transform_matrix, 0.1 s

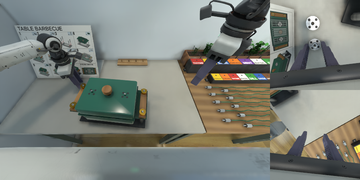R 401 -249 1013, 0 0 -100, 77 -64 0, 52. L 518 342 827, 0 0 -100, -97 -25 0, 40. Base. Head 0 55. Camera 142 0 1294, 57 0 -82, 0 -100 0
right matrix: 0.643 0.766 0.002 0.401 0.766 -0.643 0.003 -0.249 0.003 -0.001 -1.000 1.013; gripper: 0.052
left matrix: 0.255 -0.967 -0.002 0.518 -0.967 -0.255 0.000 0.342 0.000 0.002 -1.000 0.827; gripper: 0.040
base: 0.000 0.000 0.000
head: -0.001 0.960

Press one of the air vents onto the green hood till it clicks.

right matrix: 0.643 0.766 0.002 0.401 0.766 -0.643 0.003 -0.250 0.004 -0.001 -1.000 1.013
left matrix: 0.255 -0.967 0.001 0.518 -0.967 -0.255 -0.001 0.342 0.001 0.000 -1.000 0.818; gripper: 0.000
